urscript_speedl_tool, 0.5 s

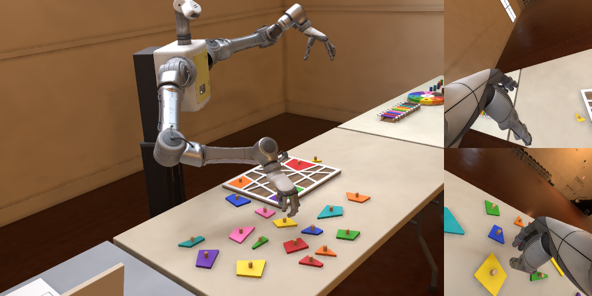R 179 812 1474, 0 100 0, 49 1 -87, 24, tips 15 31 134, 26 71 135, 7 71 135, -11 44 71. L 431 415 2220, 0 100 0, -97 0 24, 104, tips 9 10 133, 25 -112 135, 7 -113 135, -11 -113 131. Base. Camera 892, -2 35 93, 100 7 0

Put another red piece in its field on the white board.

speedl(in_tool([-0.078, 0.167, 0.029, 0.00, 0.00, -0.18]), a=5) # right
rq_move(196) # right
set_thumb([0.000, 0.000, 0.000]) # right
set_index([0.000, 0.000, 0.000]) # right
set_middle([0.000, 0.000, 0.000]) # right
set_ring([0.000, 0.000, 0.000]) # right
speedl(in_tool([0.001, 0.000, 0.000, 0.00, 0.00, 0.00]), a=5) # left
rq_move(0) # left
set_thumb([0.000, 0.000, 0.000]) # left
set_index([0.000, 0.000, 0.000]) # left
set_middle([0.000, 0.000, 0.000]) # left
set_ring([0.000, 0.000, 0.000]) # left
set_base([0.000, 0.000, 0.000])
